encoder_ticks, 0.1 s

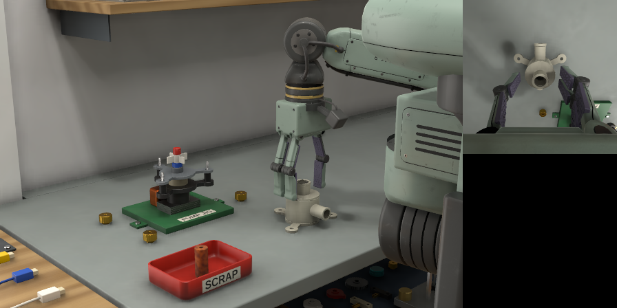R joints 84 104 -68 119 -67 102 -140, 583 -140 67, 0 0 -100, 0 100 0, 71. Torso joints 560. Camera -213 703 444, 73 -63 -27, -65 -76 -1
3004,3227,1275,3404,1287,3205,459,71,560

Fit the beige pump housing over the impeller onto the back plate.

3006,3214,1259,3418,1270,3194,462,71,560
